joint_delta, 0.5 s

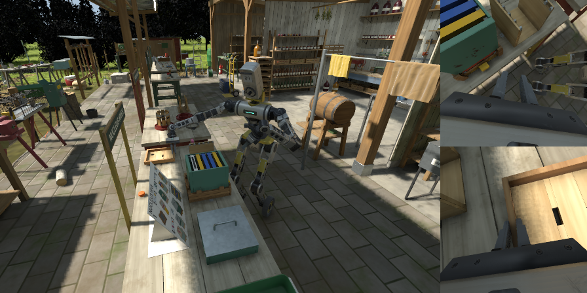R joints 35 60 -28 56 -81 70 -70, 510 -485 39, 42 44 -80, 71 -70 -1, 13. L joints 60 41 -34 98 -84 100 -40, 455 151 251, 0 -58 -81, -100 0 0, 26. Torso joints 346. Base. Camera 1578 745 901, -73 -51 -46, -57 82 -1

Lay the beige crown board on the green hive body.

R506530506545505514535487 L500500500500500500500500 B500500500
